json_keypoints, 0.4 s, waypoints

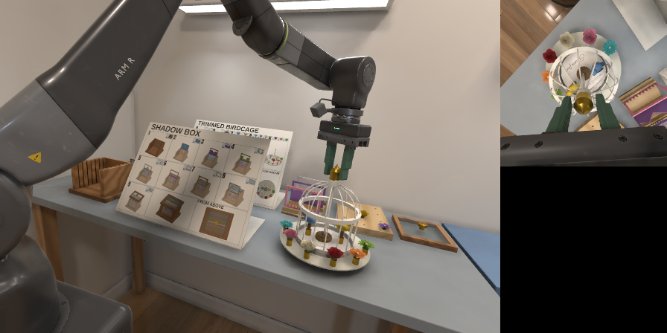R 533 -407 1013, 0 0 -100, 66 75 0, 35. Base. Camera -93 -362 1162, 93 26 -25, 29 -95 9
{"arm": {"points": [533.0, -407.5, 1133.3, 514.9, -428.1, 1013.3, 551.3, -386.8, 1013.3]}, "base": [0.0, 0.0, 0.000]}

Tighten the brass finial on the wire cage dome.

{"arm": {"points": [531.9, -407.5, 1134.0, 539.0, -434.1, 1014.0, 526.1, -380.5, 1014.0]}, "base": [0.1, -0.2, 0.000]}
